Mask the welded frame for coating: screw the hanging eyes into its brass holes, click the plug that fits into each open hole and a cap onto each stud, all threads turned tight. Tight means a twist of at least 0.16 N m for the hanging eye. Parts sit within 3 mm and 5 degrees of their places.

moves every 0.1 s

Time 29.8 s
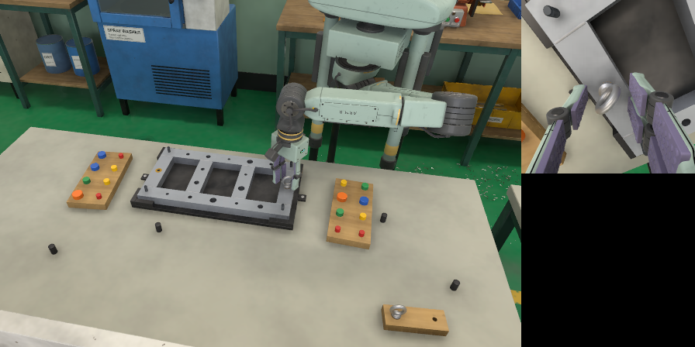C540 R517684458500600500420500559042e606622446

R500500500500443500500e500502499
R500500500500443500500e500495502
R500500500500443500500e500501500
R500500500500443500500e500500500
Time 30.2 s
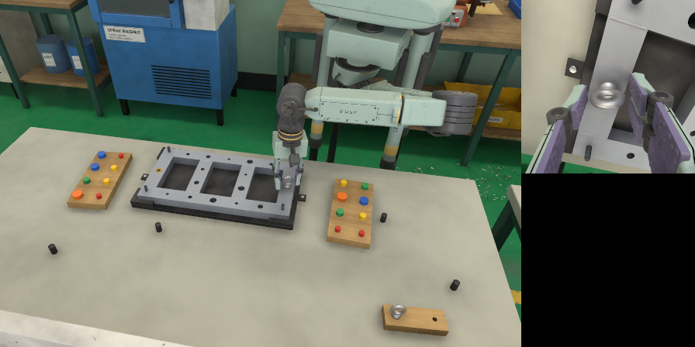C540 R517684458500600500400500491042e606622446

R500500500500444500460e500504498
R500500500500442500460
R500500500500446500460e501484507
R500500500500468500463
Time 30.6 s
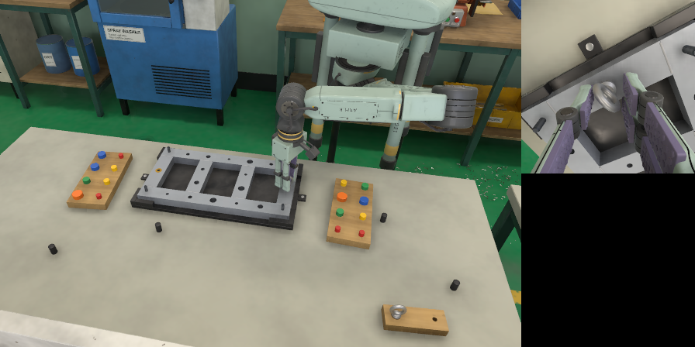C540 R517684458500600500442500418026e606619448

R500500500501490500500
R500500500501505500500
R500500500500512500500
R500500499499522501500
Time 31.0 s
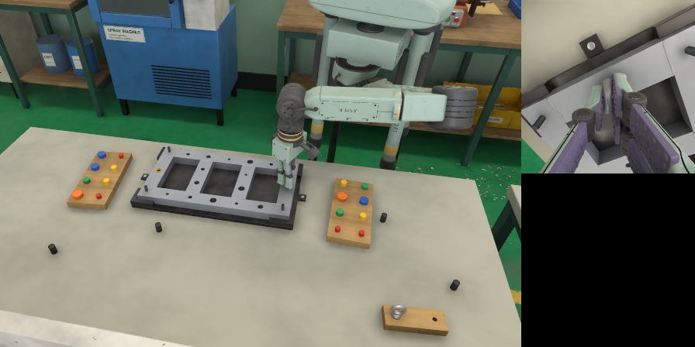C540 R517684458500600500436500423007e606619448

R500500499500531500500
R500500499500542500500
R500500500500550500500e498525490
R500500500500556500500
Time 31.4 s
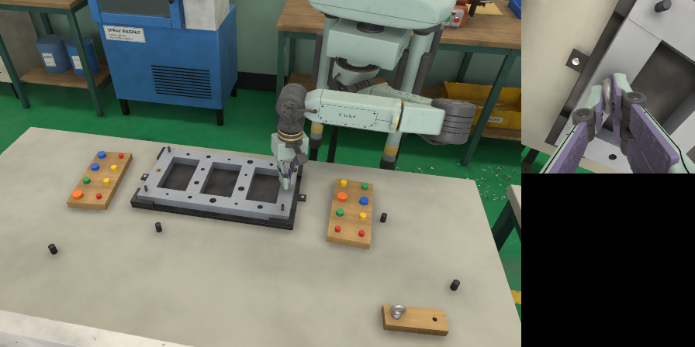C540 R517684458500600500403500477007e606627444

R500500500500555500500
R499500500500555500500
R499500500500556500500
R499500500500556500500e498508497
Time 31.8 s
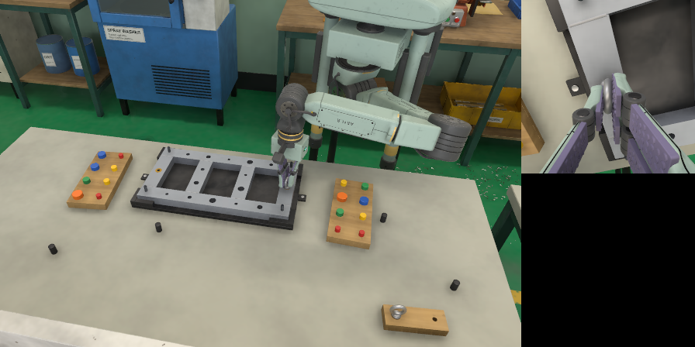C540 R517684458500600500416500554007e605636441

R499500500500556500500
R499500500500557500500e500499500
R499500500500556500500e501499500
R499500501500556500500e500502499
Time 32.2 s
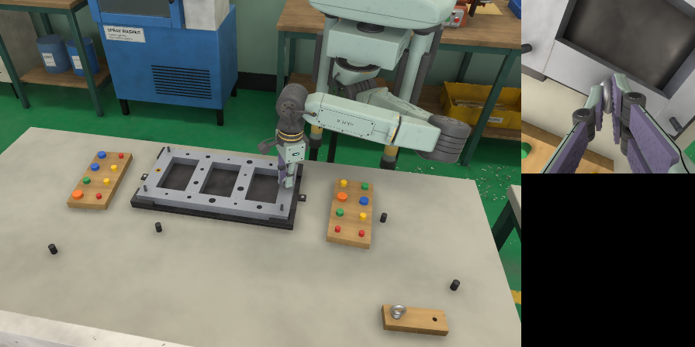C540 R517684458500600500480500598007e605637441

R499500501500557500500e500499500
R499500501500556500500
R499500501500556500500e501496501
R499500500500556500500e500499500
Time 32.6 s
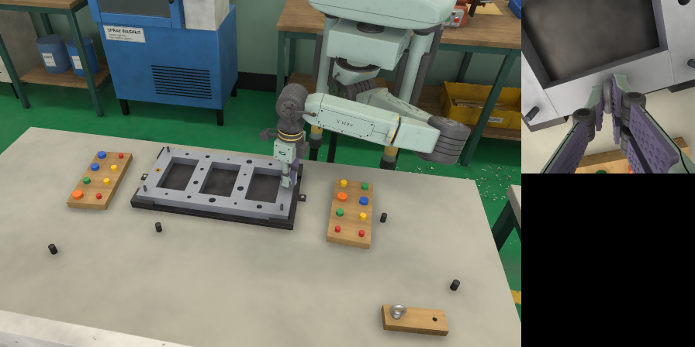C540 R517684458500600500558500582007e604637441

R500500500500556500500e501497501
R500500501500556500500e500500500
R500500501500557500500e500501500
R500500501500557500500e500497501
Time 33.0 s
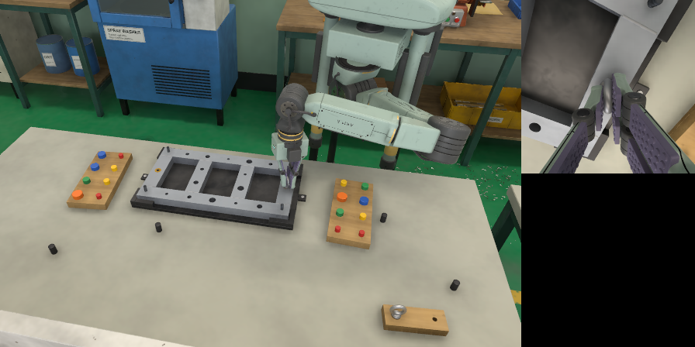C540 R517684458500600500599500515007e604637441

R500500500500556500500
R500500501500556500500e501499500
R501500500500556500500e500501500
R501500501500557500500e501498501
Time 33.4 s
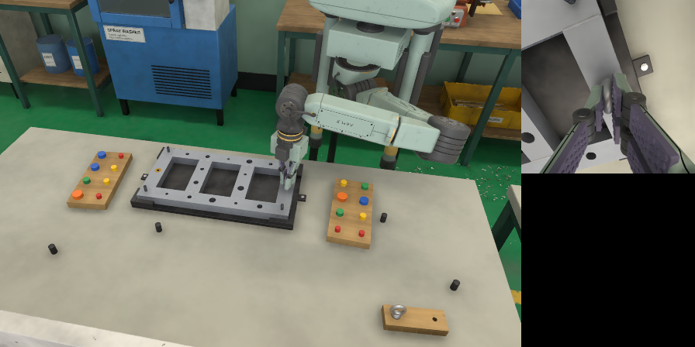C540 R516684458500600500579500439007e604637441

R501500500500557500500e501499501
R501500500500557500500
R502500500500553500500
R501500500500534500500
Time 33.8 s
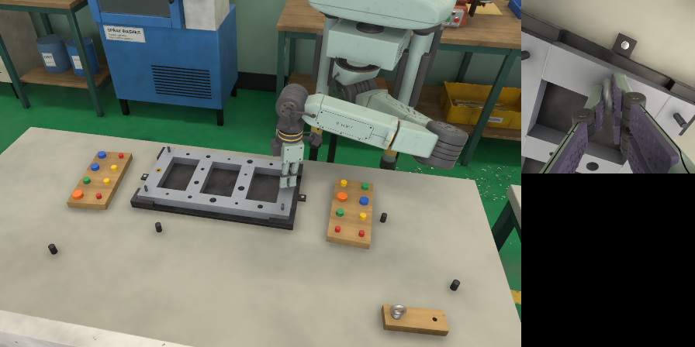C540 R517684458500600500522500403007e604640440

R501500500500514500500
hold
hold
R500500500500496500535
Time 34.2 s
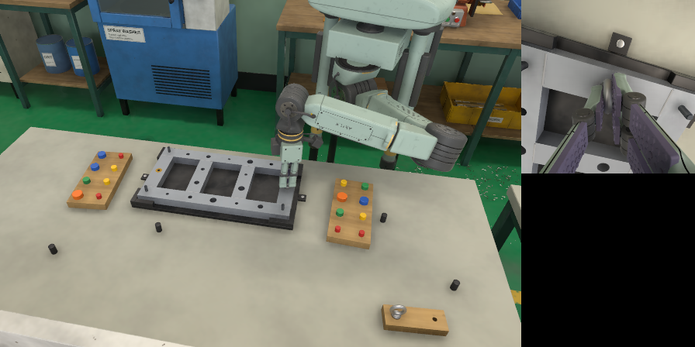C540 R517684458500600500510500401007e603642440

R500500500500492500500
R500500500500486500500
R500500500500478500500
R500500500500465500500
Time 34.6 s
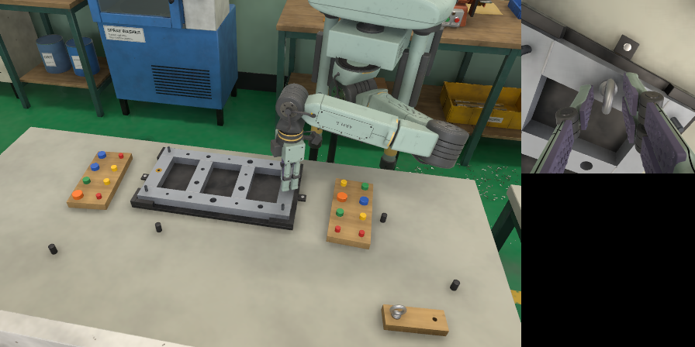C540 R517684458500600500536500407035e604640440

R500500500500454500500
R500500500500450500500e505477507
R500500500500448500500
R500500500500448500500
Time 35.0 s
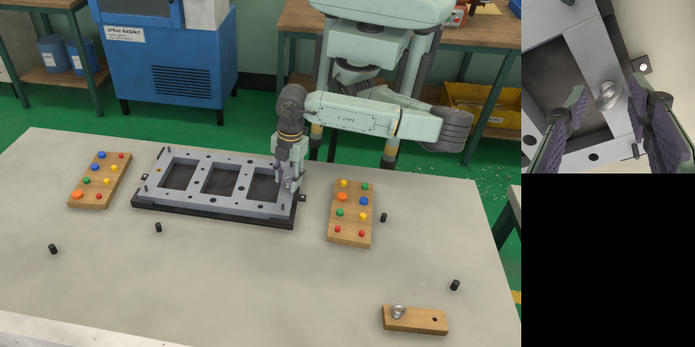C540 R517684458500600500588500453042e605631443

R500499500500448500500
R500499500500447500500
R500500500500449501500
R500500500500449501500e502495503
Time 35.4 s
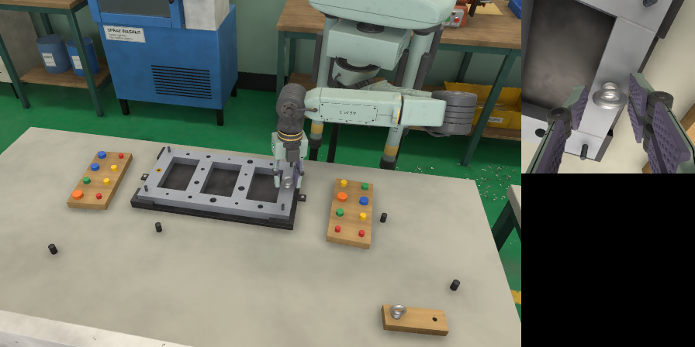C540 R517684458500600500596500527042e606622446

R500500500500449500460e501502499
R500500499500449500460e500505498
R500500500500452500460
R500500500500471500462
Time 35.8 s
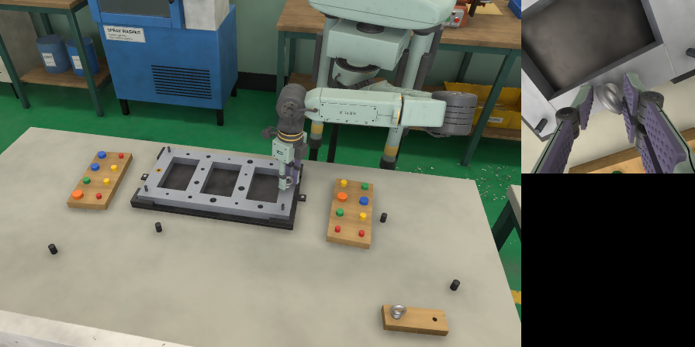C540 R517684458500600500557500582027e606622446

R500500500500491500500
R500500499500506500500
R500500500500513500500
R500500500500521500500
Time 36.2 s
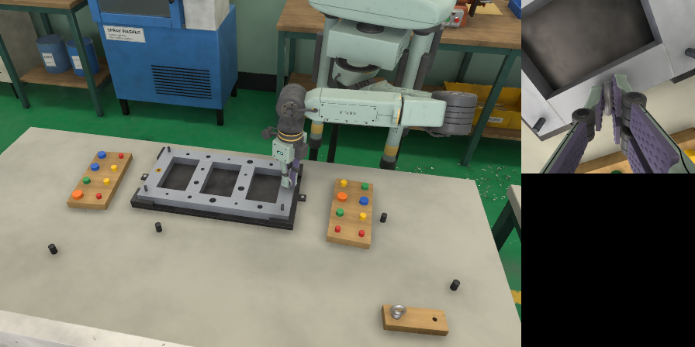C540 R517684458500600500564500576008e606622446

R500500500500530500500
R500500500500540500500
R499500500500547500500e499514494
R499500500500551500500
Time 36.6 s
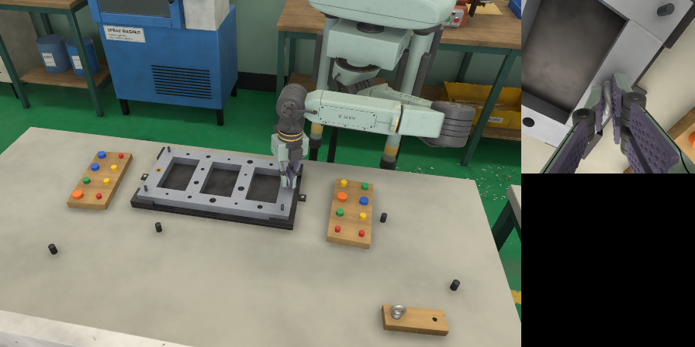C540 R517684458500600500596500527007e606628444

R500500500500551500500
R500500500501552500500
R500500501500551500500
R500500501500552500500e497513496
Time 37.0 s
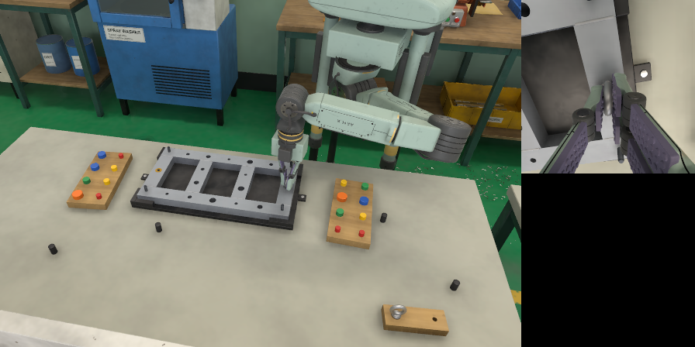C540 R517684458500600500589500455007e605637441

R499500501500550500500e498506498
R499500500500542500500e499502499
R500500500500533500500e501493502
R500500500500525500500e501493502
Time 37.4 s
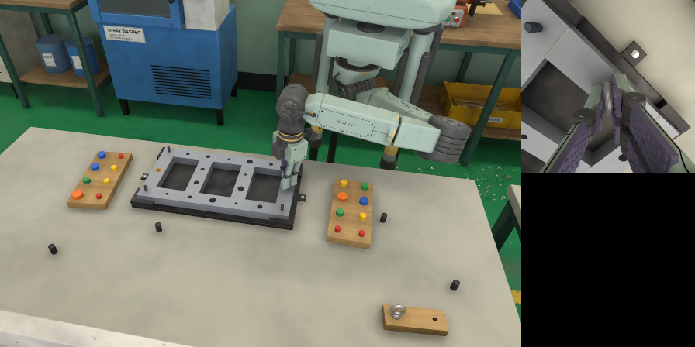C540 R517684458500600500555500417007e605637441

R500500500500519500500
R500500500500511500500
R500500500500505500500
hold
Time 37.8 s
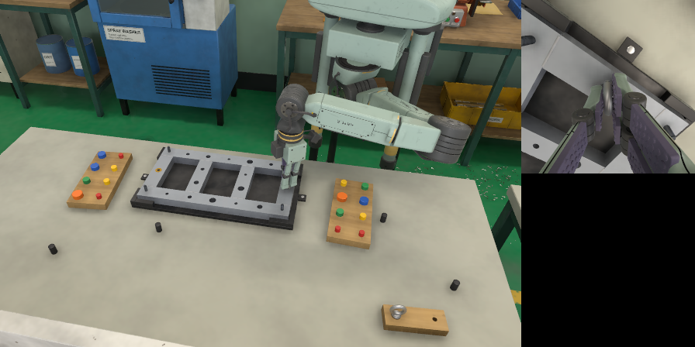C540 R517684458500600500541500409008e605637441

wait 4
R500501501
hold
hold
R500501501500502500510
R500501500500502500509
hold
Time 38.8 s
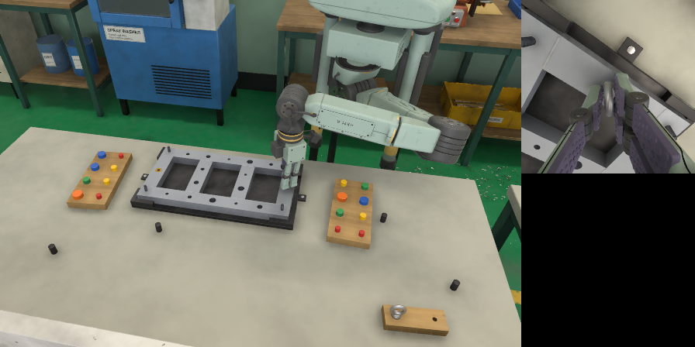C540 R517685458500600500540500408015e605637441

R500500500
R500494500500500500511
R500483500
R501475498500496500500
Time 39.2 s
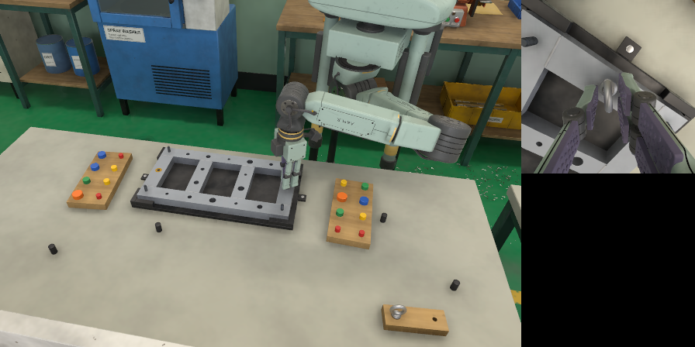C540 R517682458500600500540500408024e604636441

R504473493500487500500
R510478482501478500500
R517483469501470500500e520484515
R522489459500466500500
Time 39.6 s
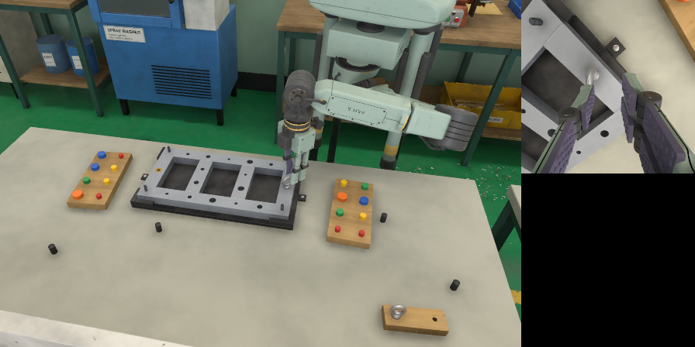C540 R521672451500600500564501423028e609630445

R525492454500465500500
R526495451500465500500
R527497450500465499500
R527498452499465499500
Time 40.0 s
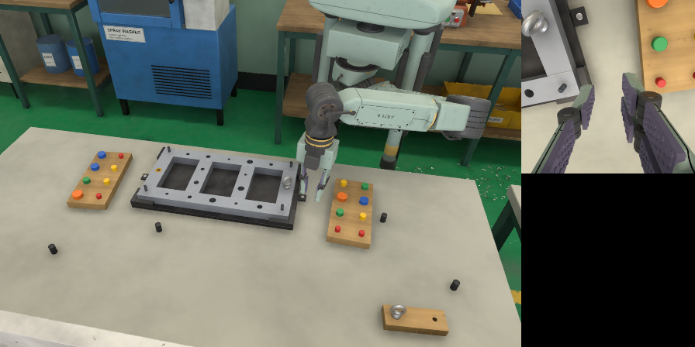C540 R532670431500600501594501465028e618627451

R526499452499465499500
R526500451499465500500
R526501452499465500500
R527501451499464500500
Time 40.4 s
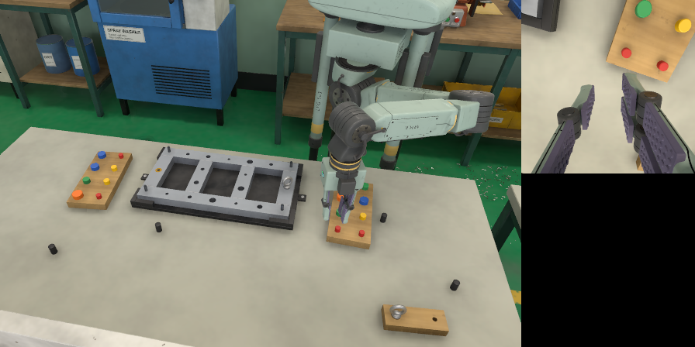C540 R543669411500600501599500515028e621625454

R526502452499465499500
R526503451499465499500
R526504451499465500500
R526505451499465500500
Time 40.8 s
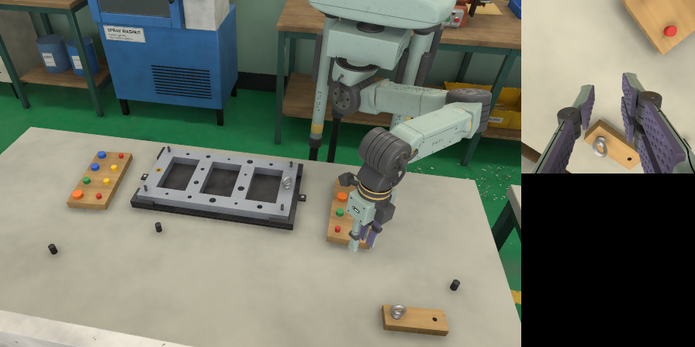C540 R553670393500600501582500557028e618625452

R525506451499465499500
R525508451499464499500
R524510454499465500500
R521512460499468500500
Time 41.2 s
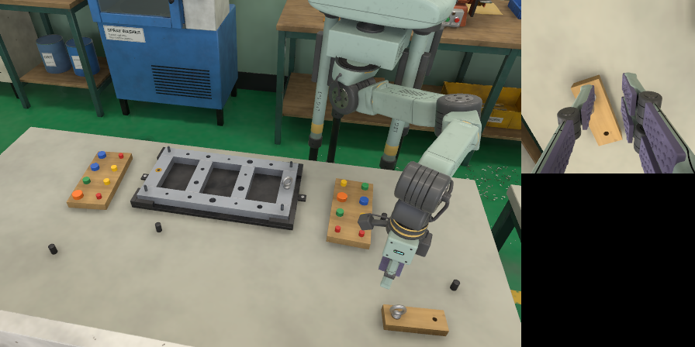C540 R565673370499600501538499593028e611627447

R514514471499474499500
R507512483499483499500
R502506493499492499500
hold
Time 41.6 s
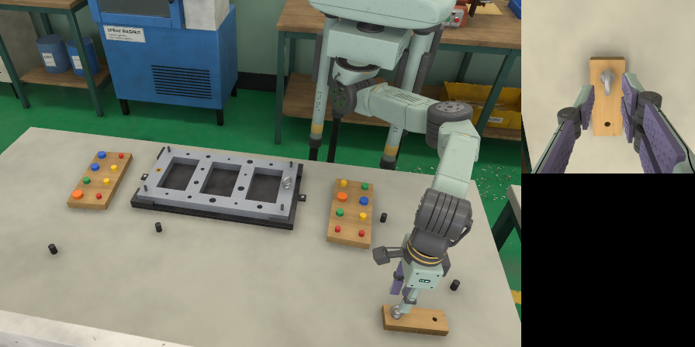C540 R570678362500600501511499599028e606629444

R499500500
hold
R500507500
R500517500
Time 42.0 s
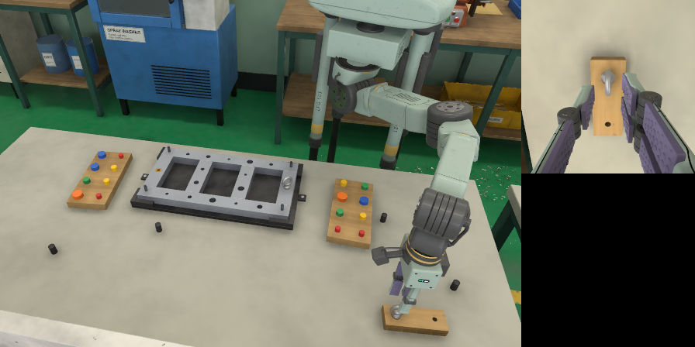C540 R570678362500600500512500599028e606629444

R500524500500499500500
R499522500
R499516500500500500472
R500509500
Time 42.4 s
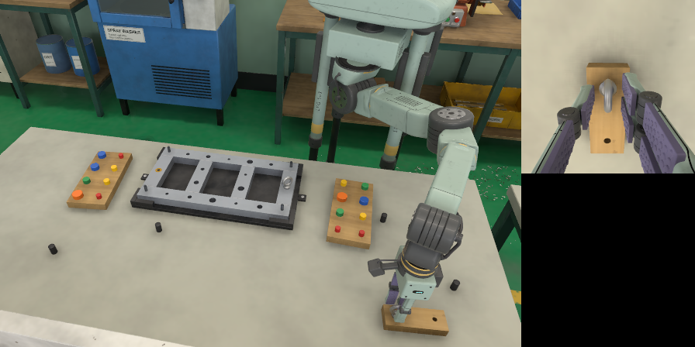C540 R569687362500600500511500599027e608633443

R500505500
hold
hold
hold
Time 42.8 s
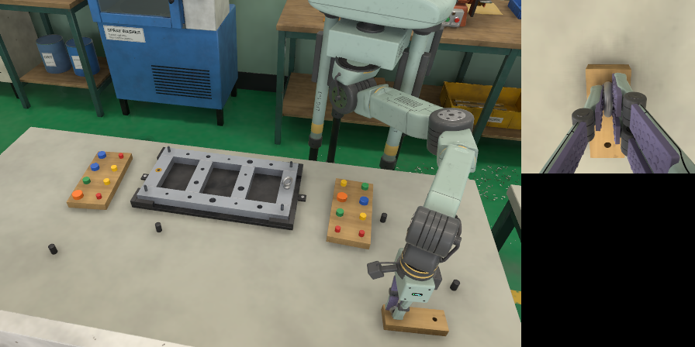C540 R569688362500600500511500599008e608634443

hold
hold
R500489500
R498479502
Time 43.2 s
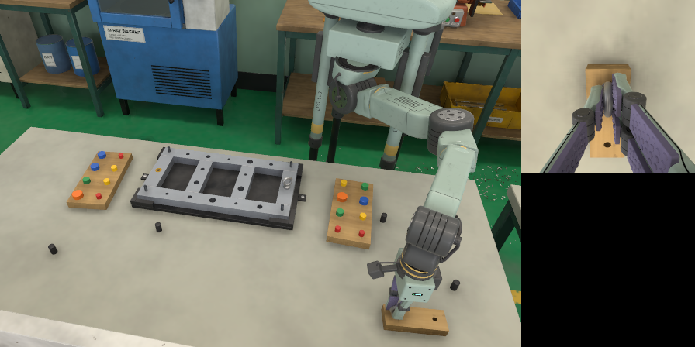C540 R569687362500600501511499599007e608633443

R489474509499498500500
R478477517500496500500
R467481525500496500500
R462485530501496500500
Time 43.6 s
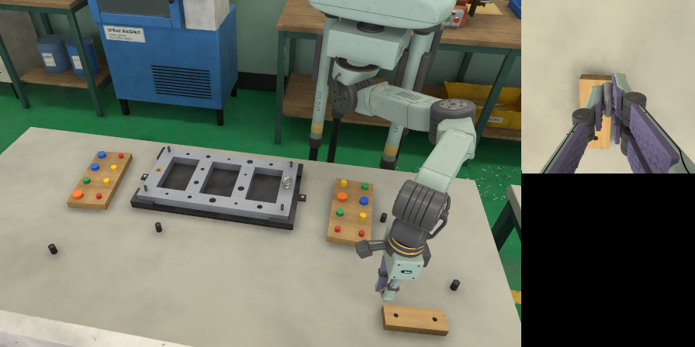C540 R561678369500600500507500600007e608627445

R459488533501496501500
R456490535501496501500e496486503
R457492534500496500500
R456493534500496500500
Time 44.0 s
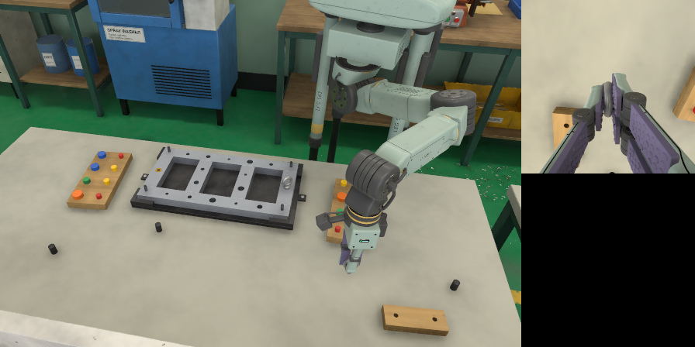C540 R546674381500600500502500600007e607622446

R456494534501496501500
R456494533501496501500
R456495534501496500500
R457496534500496500500e482503492
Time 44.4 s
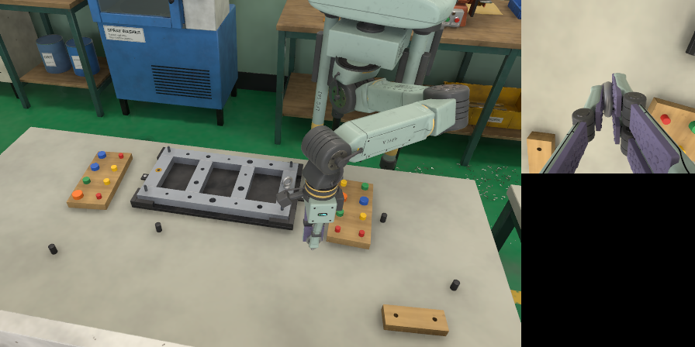C540 R525671397500600500495500600007e601618445

R456496534500496500500e479506490
R456497535500496501500
R457497534501496500500
R456498534501497500500
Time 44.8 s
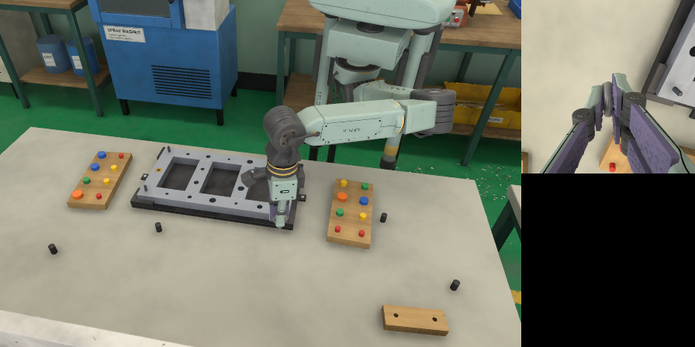C540 R509670409500600500490500599007e591618442

R456498534500497500500e469506491
R457498534500496501500e468509491
R457499534500496501500
R456499534500496500500
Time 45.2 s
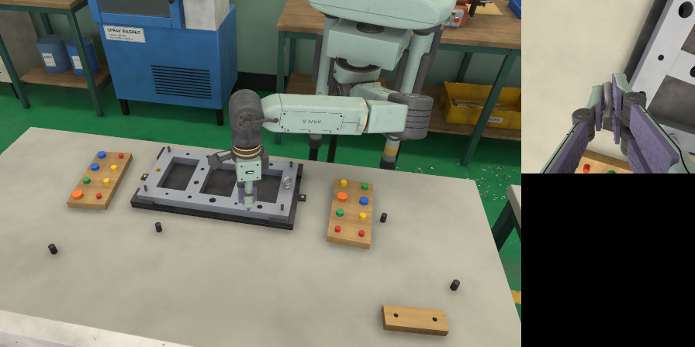C540 R488669426500600500484500599007e577619439

R457499534500496500500
R457500534500496501500
R457500533500496501500
R457500534500496501500
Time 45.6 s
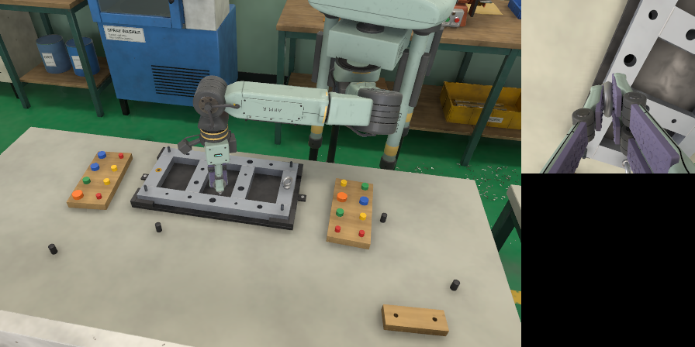C540 R472669438500600500479500598007e559617440

R456501534500496501500e455511503
R457502534500496500500e454514505
R457503533500496500500e455508511
R456503535500496501500
